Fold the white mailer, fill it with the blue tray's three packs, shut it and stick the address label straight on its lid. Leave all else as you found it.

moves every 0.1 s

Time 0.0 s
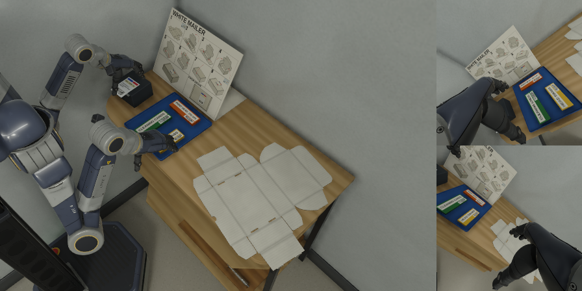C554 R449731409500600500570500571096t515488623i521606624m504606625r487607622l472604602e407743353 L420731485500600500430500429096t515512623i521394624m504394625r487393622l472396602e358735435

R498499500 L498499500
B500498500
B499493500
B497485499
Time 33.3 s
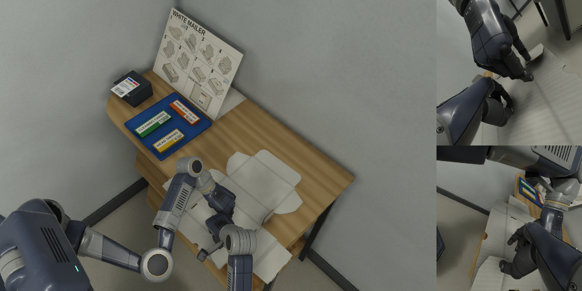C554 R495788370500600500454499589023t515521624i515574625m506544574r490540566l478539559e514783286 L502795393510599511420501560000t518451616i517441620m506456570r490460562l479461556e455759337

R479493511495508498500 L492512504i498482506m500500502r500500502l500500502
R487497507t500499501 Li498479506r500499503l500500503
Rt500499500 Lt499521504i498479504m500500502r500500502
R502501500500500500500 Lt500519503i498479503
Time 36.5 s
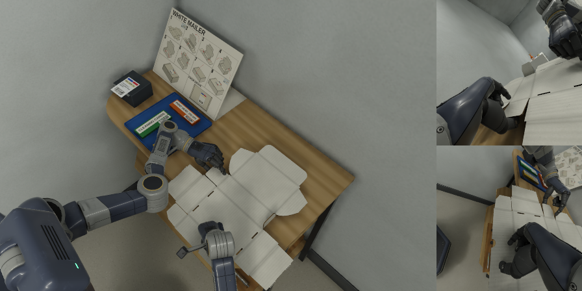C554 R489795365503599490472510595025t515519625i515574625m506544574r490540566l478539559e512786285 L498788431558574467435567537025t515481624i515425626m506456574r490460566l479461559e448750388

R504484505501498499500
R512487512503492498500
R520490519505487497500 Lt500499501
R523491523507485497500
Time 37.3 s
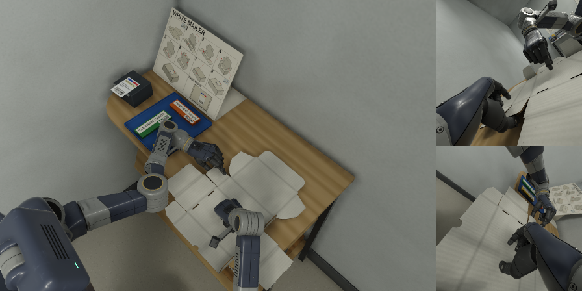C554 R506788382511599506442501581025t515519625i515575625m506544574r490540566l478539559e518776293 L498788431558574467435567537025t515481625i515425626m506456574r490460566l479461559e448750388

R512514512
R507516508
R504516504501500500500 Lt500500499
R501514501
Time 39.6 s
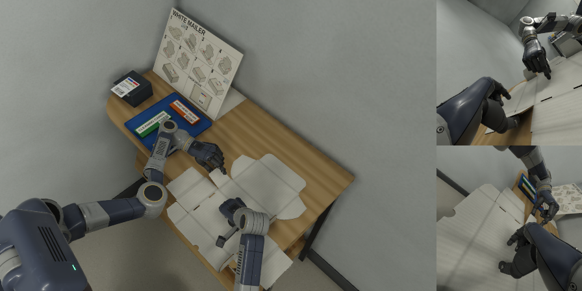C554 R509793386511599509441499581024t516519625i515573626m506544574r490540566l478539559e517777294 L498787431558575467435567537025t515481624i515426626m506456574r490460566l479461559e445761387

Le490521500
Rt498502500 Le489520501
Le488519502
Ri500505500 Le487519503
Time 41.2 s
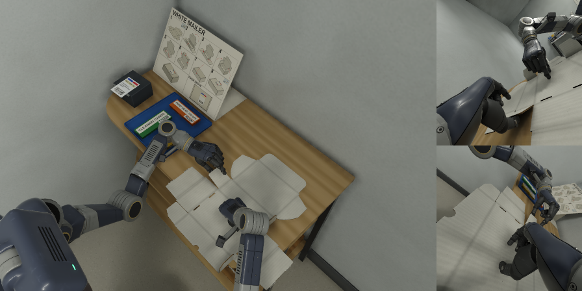C554 R509793386512599509441500581025t515518624i515573625m506544573r490540565l479539559e517777294 L498787431558574467436567537025t515481624i515426626m506456574r490460566l479461559e419785396

Rt501516498i502487498m500500497r500500497 L501500500e483502510
Rt501511498i501491498m500500497r500500497l501501498 Le483501511
Rt501503500i500498500m500500497l501501498 Le482500511
Rt501500501i500503501m500500497r500500497l500500498 Le482498511
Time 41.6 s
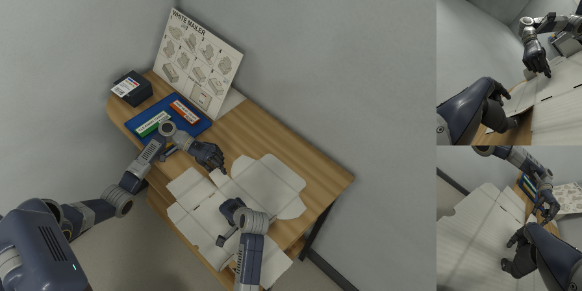C554 R509794386512599508441500581014t514526623i516566623m506544569r490540561l479540555e517777294 L498787431558574467436567537025t515481624i515426626m506456574r490460566l479461559e411786401

Rt501499501i500504501m500500497r500501498l500500498 L500500500e483496511
Rt501497501i500506502m500500499l500501499 L501499499500500501500e485494512
Rt501496501m500500501r500501501l500500501 L509495494504501506500e496490511
Ri499507502m500500503r500500502l500500502 L517491489507502512500e508485510
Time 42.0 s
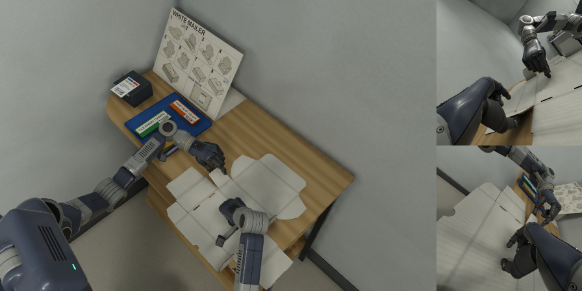C554 R509794386512599508441501581014t514525623i516565623m506544567r490541559l478540554e517777294 L499787430555577469433563539025t515481624i515426626m506456574r490460566l479461559e406783406

Rt501496501m500500504r500500503l500499503 L520490485508501515500e512482509
Rr500500503 L517491485509500515500
Rm500500503l501499502 L516494485510500515500
Ri499508502r500500502 L516498485509500516500t501498500
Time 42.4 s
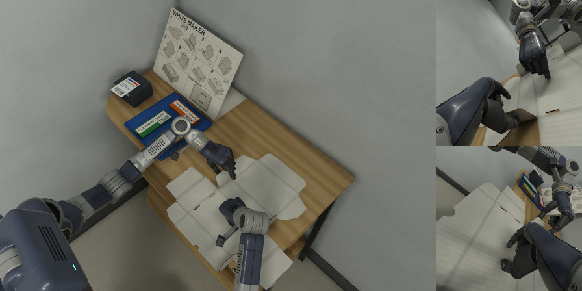C554 R509794386512599509441500581014t514525623i516565623m506543571r490541563l478539557e517777294 L506783424535591480422541547025t515481625i515426626m506456574r490460566l479461559e411775409

Rt501495502l501500501 L517501484509500515500
Rm500500501l500500501 L518504484509500515500
Rr500500501 L518508483508500514500
Rm500500501 L516512484508500512500
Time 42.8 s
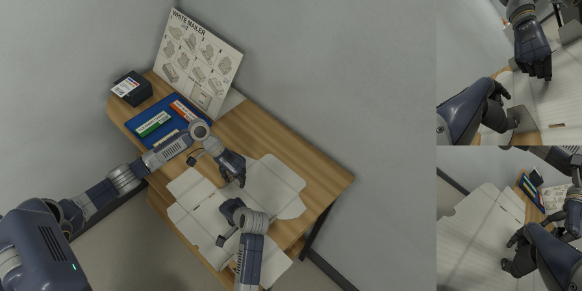C554 R509794386512599508441500581014t514526623i516566624m506543572r490540564l479539558e517776294 L513785417513599492415515551026t515481625i515426626m506456574r490460566l479461559e421766409

Rt501494501 L513516487506500509500
L510516491504500506500
L506515494502500504500t501497499
L503512497
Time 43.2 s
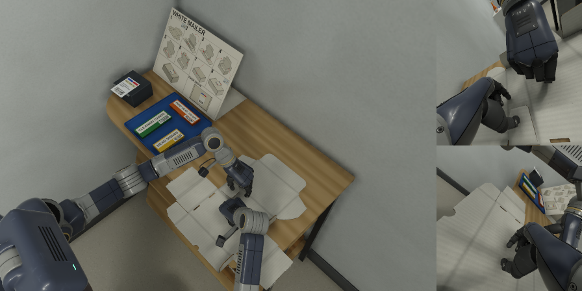C554 R509794386512599509441500581014t514525623i516565624m507543573r490540565l479539558e517777294 L517792413502600499414502551025t515480624i515426626m506456574r490460566l479461559e426764407

L499503499500500499500
L495497500499500498500
L489488500497500495500
L481481499495500493500
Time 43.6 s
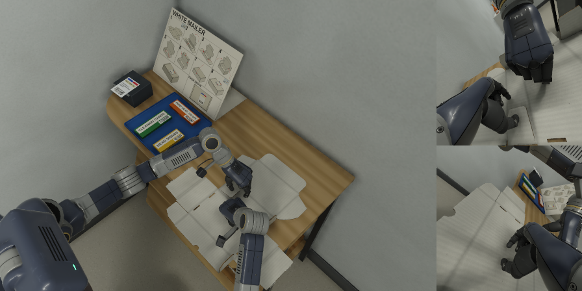C554 R509794386512599509441500580014t514525623i516565624m507543573r490540565l479539558e517777294 L515790413505600498414506551023t515479624i515426626m506456574r490460566l479461559e423766408

L471481496494500492500t500500501e470520507
L463485492494500490500t500501501e463528504
L456492493493500488500t500502501e458536496
L452497495491500487500e456539487
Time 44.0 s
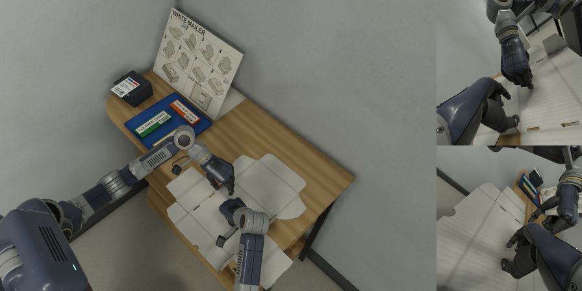C554 R509794386512599509441500581014t514525623i516565624m507543573r490540565l479539558e517777294 L500783410521597489417523550024t515480625i515426626m506456574r490460566l479461559e408778409

L450501497490500486500t500501500
L449503499490501485500
L449504499490501485500
L449504499490501485500
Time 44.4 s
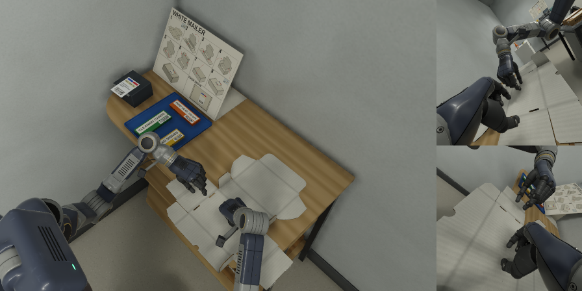C554 R509794386512599509441500581014t514525623i516565624m507543573r490540565l479539558e517777294 L478783408542587476425549545025t515481625i515426626m506456574r490460566l479461559e390795397

L452507498490501485500
L457511498491501485500
L466518499491500485500
L476522499491501486500
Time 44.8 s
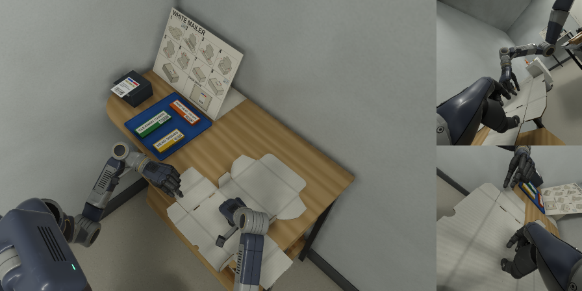C554 R509794386512599509441500581014t514525623i516565624m507543573r490540565l479539558e517777294 L460787407562571465439571537025t515481625i515426626m506456574r490460566l479461559e382805379

L488516499494501492500
L497506500
hold
hold
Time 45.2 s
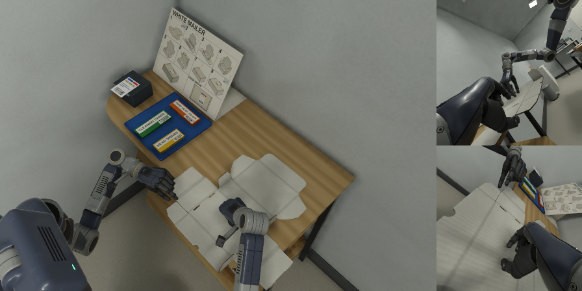C554 R509794386512599509441500581014t514525623i516565624m507543573r490540565l479539558e517777294 L457790406566564461445577533025t515481625i515426626m506456574r490460566l479461559e382807375

hold
hold
L500501500
hold
L500501501
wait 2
R500515499 L506510495499500498500
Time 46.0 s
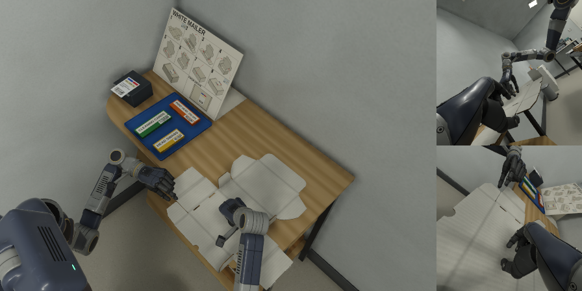C554 R509794386512599509441500581014t514525623i516565624m507543573r490540565l479539558e517777294 L457791406566564461445577533025t515481625i515426626m506456574r490460566l479461559e382807375

R500516499 L513519489498500497500
R501517498 L518513484
R501518498 L519501482500500501500
R501519498 L514488487503500506500
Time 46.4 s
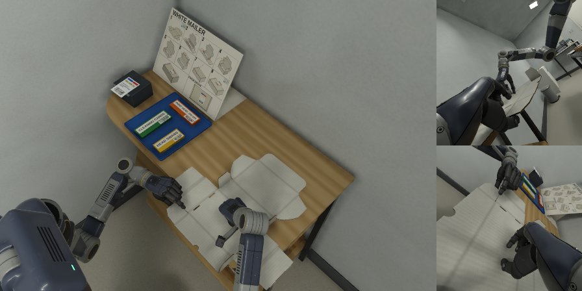C554 R509794386512599509441500581014t514525623i516565624m507543573r490540565l479539558e517777294 L464795399566563460446577532025t515481625i515426626m506456574r490460566l479461559e383808370

R501520499 L509479493506500511500
L509477494509500514500
L512480492510500515500e501490529
L514484490509500516500
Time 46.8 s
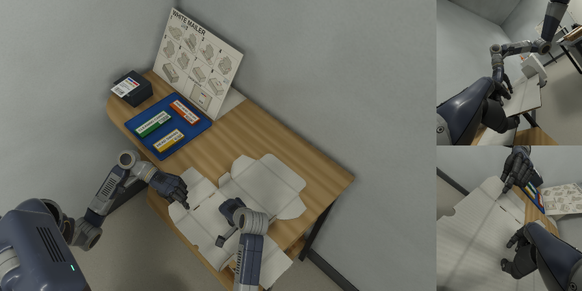C554 R509794386512599509441500581014t514525623i516565624m507543573r490540565l479539558e517777294 L467786396551581470431559542026t515482625i515426626m506456574r490460566l479461559e384805379

L516487488509499516500
L518491485509500515500t499498499
R501520498 L519496483509500515500
L520501482509500516500t500497499
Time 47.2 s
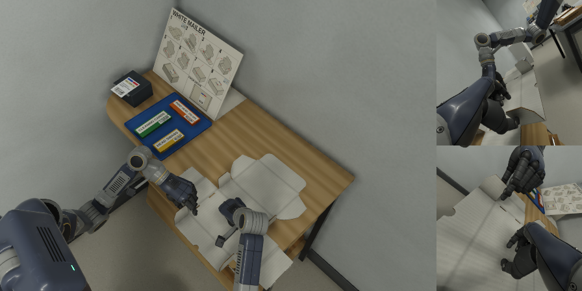C554 R509794386512599509441500581014t514525623i516565623m507543573r490540565l479539558e517777294 L473783391532593481420537548027t515483624i515426626m506456574r490460566l479461559e389799392

L520504482509500515500
L519509483508500513500t500496500
L517513484507500510500
L514516488505500508500t501497500
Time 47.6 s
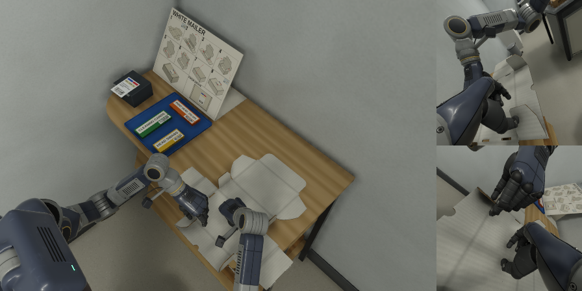C554 R509794386512599509441500581014t514525623i516565623m507543573r490540565l479539558e517777294 L481788382511599494415513551024t514480624i515426626m506456574r490460566l479461559e398792399

L511517491503500505500
L507516494502500503500
L504513497
L502506500500500501500
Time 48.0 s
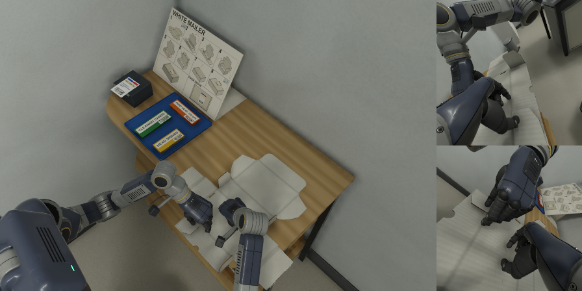C554 R509794386512599509441500581014t514525623i515565623m507543573r490540565l479539558e517777294 L483792380507600497414507551025t515481624i515426626m506456574r490460566l479461559e400792398

L500501502
R501520499 L497492505498500498500
L491483508497499495500
L484477511495498492500
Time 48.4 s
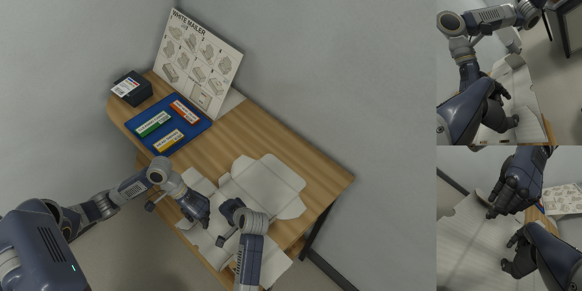C554 R509794386512599509441500581014t514525623i516565624m507543573r490540565l479539558e517777294 L480787382511599494414512550023t515479624i515426626m506456574r490460566l479461559e400792399

L478476512493498489500t500501501
L472483511493497487500t500502501e472516486
L466492508493496486500t500502500
L459503505492494486500
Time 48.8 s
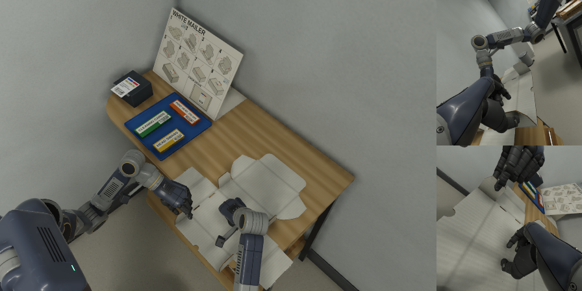C554 R509794386512599509441500581014t514525623i516565623m507543573r490540565l479539558e517777294 L467780386532594485417535543025t515480625i515426626m506456574r490460566l479461559e388799392

L454512501492493486500
L452515499493493486500
L456515499494494487500
L474510500496497493500
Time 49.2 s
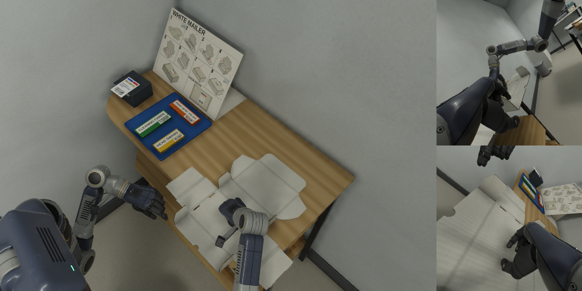C554 R509794386512599509441500581014t514525623i515565623m507543573r490540565l479539558e517777294 L448785385553583481423556529025t515481624i515426626m506456574r490460566l479461559e381810359

hold
L501502501
hold
L501501501500500500500
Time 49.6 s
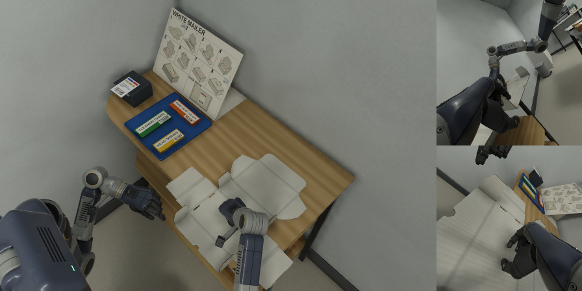C554 R509794386512599509441500581014t514525623i515565623m507543573r490540565l479539558e517777294 L447786385552583480423556530025t515481624i515426626m506456574r490460566l479461559e381811356

hold
L503510499498499496500
L506525496496497490500
L509536493495495485500
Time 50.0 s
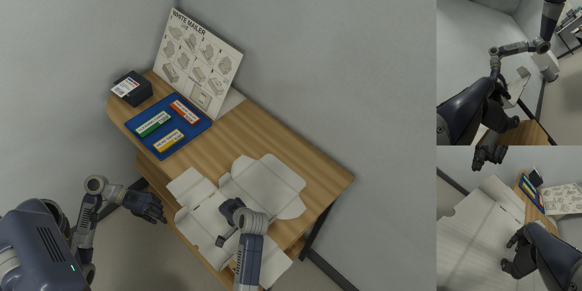C554 R509794386512599509441500581014t514525623i515565623m507543573r490540565l479539558e517777294 L449792384562576479428565525025t515481624i515426626m506456574r490460566l479461559e383811346

L509539492495495483500
L512535494495495485500
L516528496496496488500
L521519500497497491500
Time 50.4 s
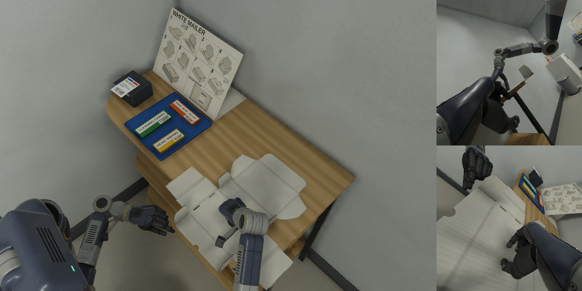C554 R509794386512599509441500581014t514525623i515565623m507543573r490540565l479539558e517777294 L455805381578559479443581515025t515481624i515426626m506456574r490460566l479461559e389807326

L527510503498498495500
L525498504500498499500
L515486504
L511478504501499505500i499495500
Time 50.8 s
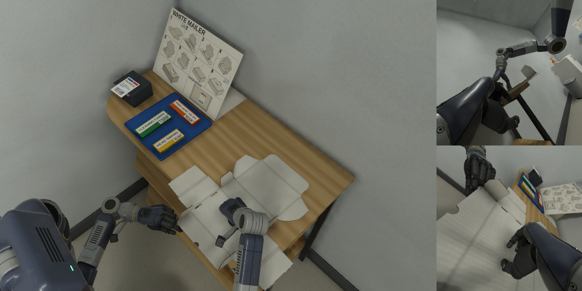C554 R509794386513599509441500581015t513525623i515565624m507543573r490540565l479539558e517777294 L462802382580557481445582515021t515481624i517434625m506457574r490460566l479461559e387807327

L510474506502500510500i498491500
L511473509502500514500i497488501
L513475512502499515500i497486501
L514478513503499516500i498488501
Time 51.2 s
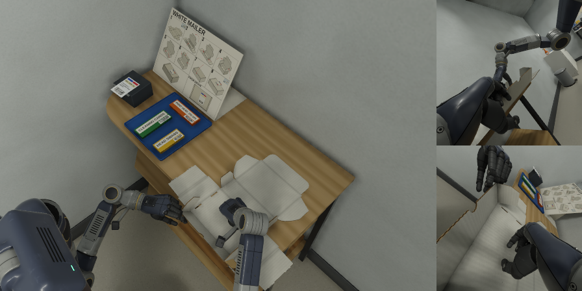C554 R509794386513599510441500581015t513525623i515566624m507543573r490540565l479539558e517777294 L466792385567572483430570518024t515481624i515428625m506456574r490460566l479461559e383810341

L513482512504500516500i498489500
L506485506504503515500e491496560
L495488496504506514500e493493549
L494484495504508513500i499496500e500488552
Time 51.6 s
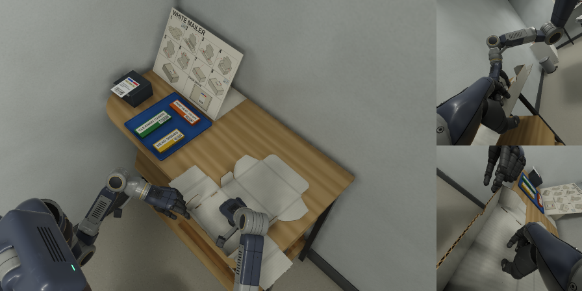C554 R509794386512599510441500581015t513525623i515566624m507543573r490540565l479539558e517777294 L466786386548586485418551527027t515481624i514422625m506456574r490460566l479461559e379809366

L504473503504509512500e509477571
L515468512505509513500i499499500
L524472519506508514500i501504500
L530479526506508514500i501506500
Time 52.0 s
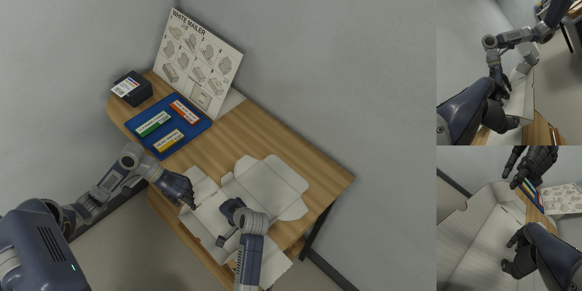C554 R509794386512599509441500581015t513524623i515566624m507543573r490540565l479539558e517777294 L472774392528595487414531541027t515481624i514422625m506456574r490460566l479461559e387794398

L536487533507508514500
L540493538508508513500
L541496538508508513500
L540499537508507513500i500501500
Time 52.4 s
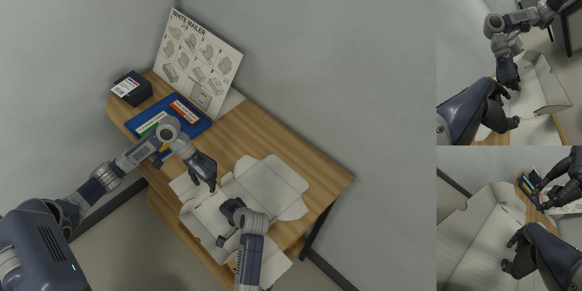C554 R509794386512599509441500581015t513524623i515566624m507543573r490540565l479539558e517777294 L489771408506600496416507554026t515481624i515425625m506456574r490460566l479461559e404771414

L537504535506506512500
L533509532504504510500e535459500
L529512528502502508500
L526513525502502507500
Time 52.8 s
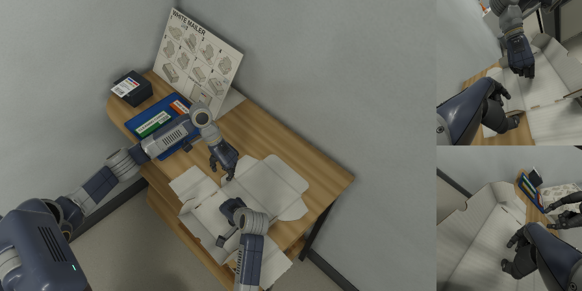C554 R509794386512599509441500581015t513524623i515566624m507543573r490540565l479539558e517777294 L502774422490600500419492559025t515481624i515425625m506456574r490460566l479461559e421752414

L517511517
L507506507501501501500
hold
hold
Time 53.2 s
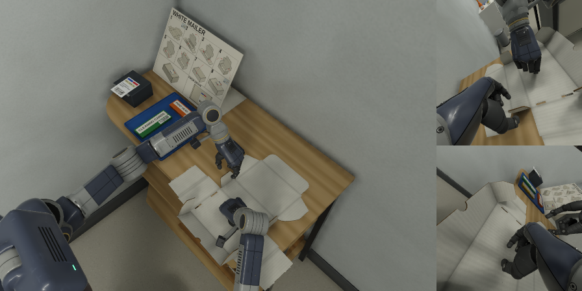C554 R509794386512599509441500581015t513525623i515566624m507543573r490540565l479539558e517777294 L505776424488599501421490560025t515481624i515425625m506456574r490460566l479461559e428746412

hold
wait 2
L500502501
hold
L500501501
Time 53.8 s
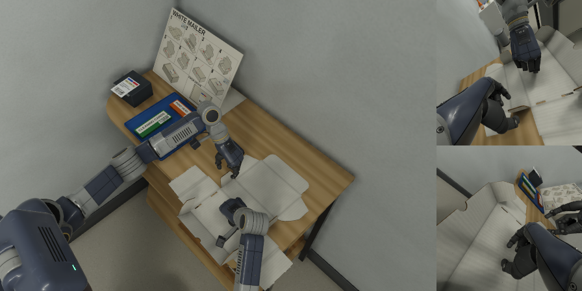C554 R509794386512599509441500581015t513525623i515566624m507543573r490540565l479539558e517777294 L505776425488599501421490560025t515481624i515425625m506456574r490460566l479461559e427747412

hold
hold
L502506501t500496500i500505500
L503512501500501500500
L504515501t500496500i500505500
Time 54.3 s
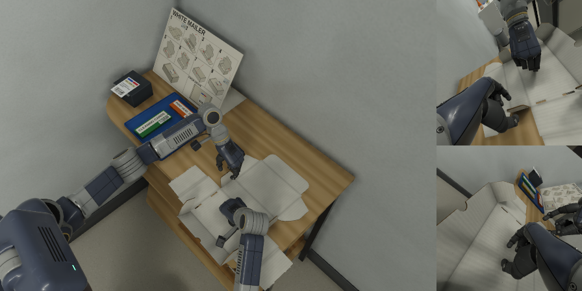C554 R509794386512599510441500581015t513525623i515566624m507543573r490540565l479539558e517777294 L505779425488599501421490561020t515478624i515429625m506456574r490460566l479461559e428747411

L504515502500501500500t500496500i500505500
L504515502500502500500i500505500
L504514501t500496500i500504500
L502508500t500499500i500501500
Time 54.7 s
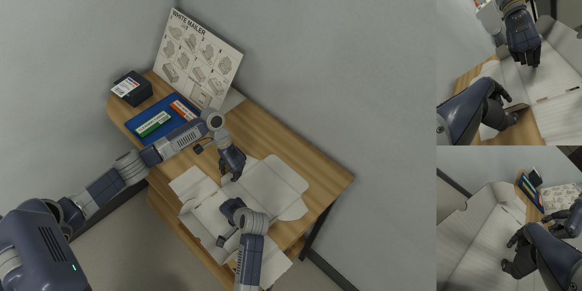C554 R509794386512599509441500581015t513525623i515566624m507543573r490540565l479539558e517777294 L507785425488599501422490562014t515474624i515434625m506456574r490460566l479461559e429749410

Lt500493498i501508498m500500499r500500499
Lt500498500i500501500m500500501r500499500
Lt500494499i500507499m500500499r500500499
L501501501t501488497i502512496m500500497r500500497l500500498
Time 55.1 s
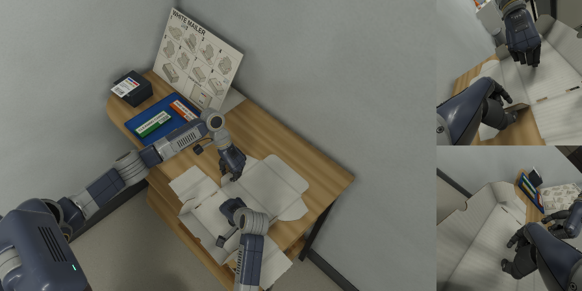C554 R509794386512599509441500581015t513525623i515566624m507543573r490540565l479539558e517777294 L507785425488599501422490562009t515470624i516437625m506456574r490460566l479461559e429749410

Lt500501501i500498501m500500501r499500500l500500501
Lt500501502i500499502m500500501r500500501l500500501
Lt499502502m500500502r500500502
Lt500497500i500504500
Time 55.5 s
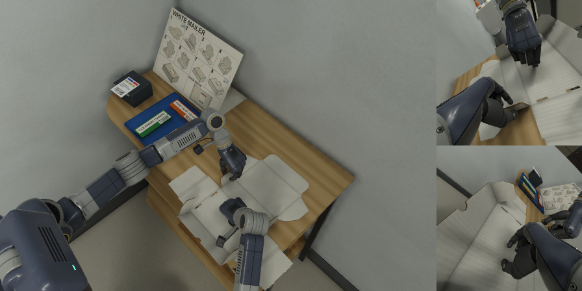C554 R509794386512599509441500581015t513525623i515566624m507543573r490540565l479539558e517777294 L507785425488599501422490562004t515467625i516440626m506456574r490460566l479461560e430749410

Lt499494500i500506500
Lt500495500i500506500
Lt500495500i501506500
Lt500495500i501505499
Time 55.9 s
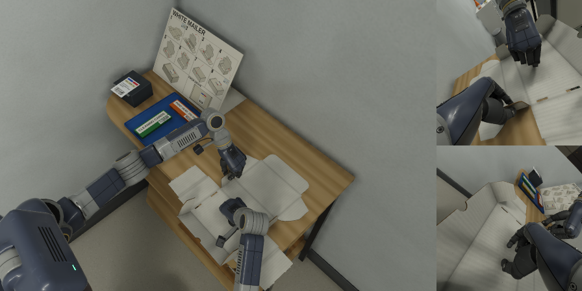C554 R509794386512599509441500581015t513525623i515566624m507543573r490540565l479539558e517777294 L507785425488599501422490562000t515462625i516446626m506457574r490460566l479461560e430749410

Lt500495498i501507497
Lt502482493i503518492m500500498r500500498l500500498
Lt504471486i506529485m500500497r500500497l501500497
Lt504468484i506532482m500500497
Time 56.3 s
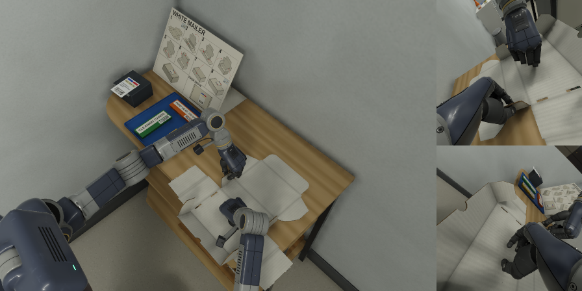C554 R509794386512599509441500581015t513525623i515566624m507543573r490540565l479539558e517777294 L507785425488599501422490562000t515460624i517449625m506456572r490460564l479461558e430749410

Lm500500497r500500497l501499497
L501500500t505468483m500500497r500500497
Lm500500497l500500498
L502500499m500500497r500500497l500500498
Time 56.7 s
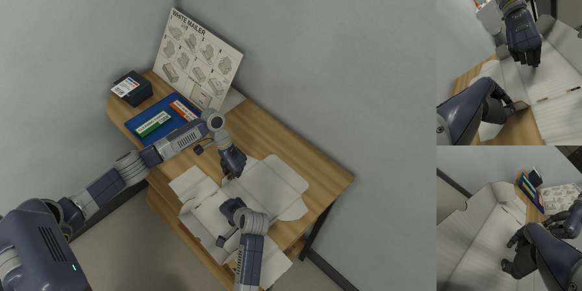C554 R509794386512599510441500581015t513525623i515566624m507543573r490540565l479539558e517777294 L507785425488599501422490562000t515460624i517449625m506456568r490460561l479460555e430749410

L503500498
L502500497501501499500m500500497r500499497l500499498
L500499497504501496500
L496497496507500492500t506470484m500500497l500499498
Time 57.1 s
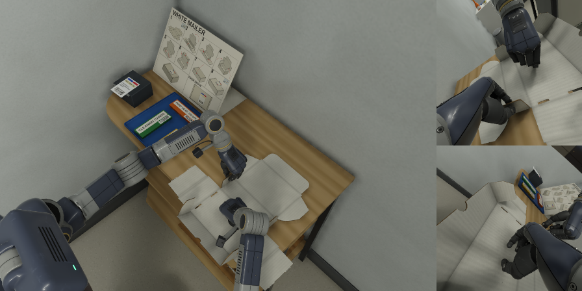C554 R509794386512599509441500581015t513525623i515566624m507543573r490540565l479539558e517777294 L508785424491599504422490562000t515459624i517448625m506456565r490459558l479459553e428751410

L493496494509500489500m500499498r499499498
L492496492511500487500e467526510
L491497491512500486500
L490497490512500486500m500499499r500498499
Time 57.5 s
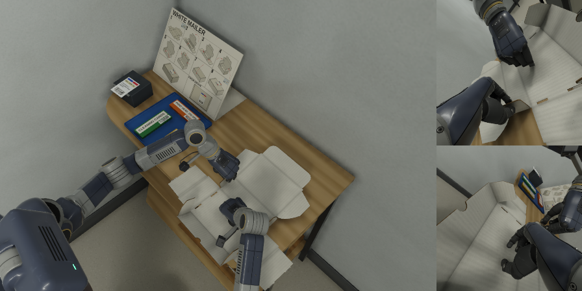C554 R509794386512599509441500581015t513524623i515566624m507543573r490540565l479539558e517777294 L505783421513596523420496560000t514459623i517448625m506455563r490459556l478459551e414763414

L490498491512500486500
L490500491512501486500
L490501490512501487500
L490502490512500487500
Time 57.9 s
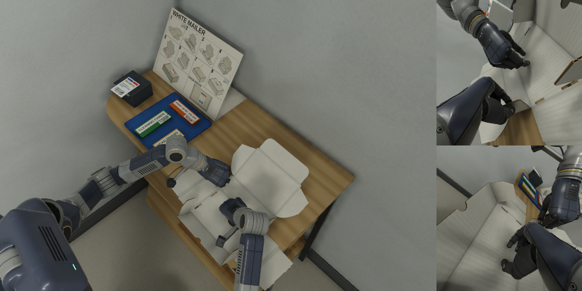C554 R509794386512599509441500581015t513524623i515566624m507543573r490540565l479539558e517777294 L501782419532585541420502560000t514459623i517448625m506455563r490457556l478459551e402775412

L491504490512500487500
L491505491512501487500
L490506491512501487500
L491507491508500490500
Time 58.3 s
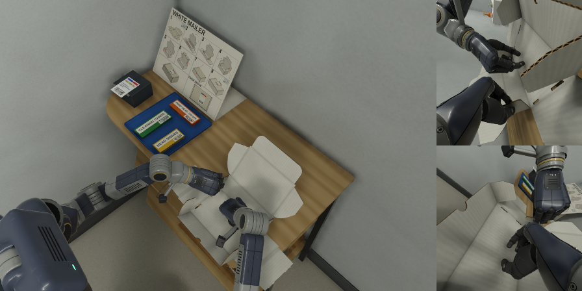C554 R509794386512599509441500581015t513524623i515566624m507543573r490540565l479539558e517777294 L498783416547570553421507561000t514459623i517448625m506455563r490457556l478459551e391788404

L492507492501500497500
L493508493494500504500
L494509494488499510500
L495511495485499513500
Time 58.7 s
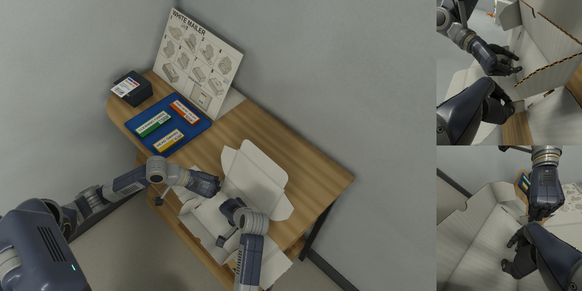C554 R509794386512599509441500581015t513524623i515566624m507543573r490540565l479539558e517777294 L495785413544576547420509559000t513459623i517448626m506455563r490457556l478459551e389790403

L495514495484500514500t508471485i507532481
L496516496485500513500e508488510
L497516498487500512500
L498516499490500509500
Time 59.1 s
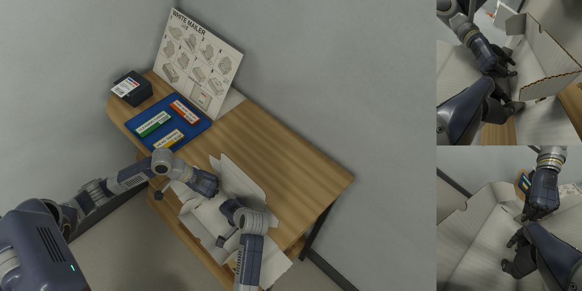C554 R509794386512599510441500581015t513525623i515566624m507543573r490540565l479539558e517777294 L492788411532589532418509557000t513458623i516448626m506455563r490457556l478459551e393785407

L500515500495500506500
L500516500t506471485i507533481
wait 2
L501515500
hold
